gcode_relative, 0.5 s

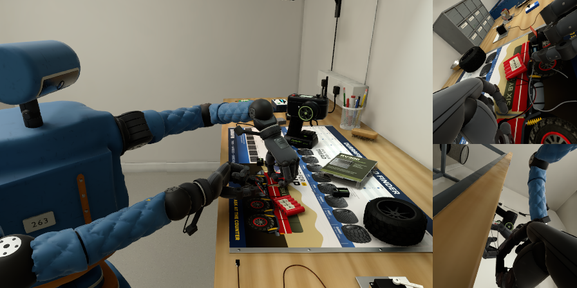R 486 383 955, 67 73 -15, -69 68 24, 10, tips 12 28 123, 25 65 125, 6 45 63, -14 42 57. L 470 509 903, 0 1 -100, -99 16 0, 5, tips 18 -31 108, 25 -61 109, 6 -44 75, -13 -40 67. Camera 907 -133 1333, -69 63 -37, 68 73 -3

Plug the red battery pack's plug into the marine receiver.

T1 G91 G1 X0.0 Y0.0 Z0.0 A0.0 B0.0 C0.0 S0.0
T2 G91 G1 X0.4 Y1.0 Z-1.7 A0.0 B0.0 C0.0 S5.5
